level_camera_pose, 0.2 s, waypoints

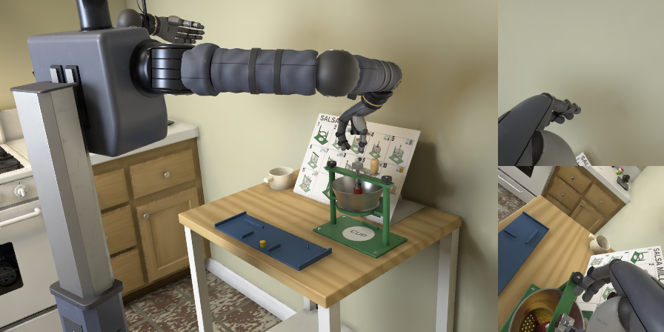R 252 417 1293, 0 100 -4, -58 3 81, 39, tips 14 20 124, 24 74 125, 6 74 125, -10 40 66, -21 39 60. L -166 83 1612, 98 19 0, 3 -16 -99, 96, tips 15 12 123, 21 -106 124, 4 -106 125, -13 -107 122, -28 -104 102. Base. Camera 693, -3 33 94, 100 8 0
R563604573500600496442503581039t500500500i500500500m500500500r500500500l500500500 L459521653598519500503484401096t500500500i500500500m500500500r500500500l500500500 B500500500

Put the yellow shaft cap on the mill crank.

R555607572500600497446503584040
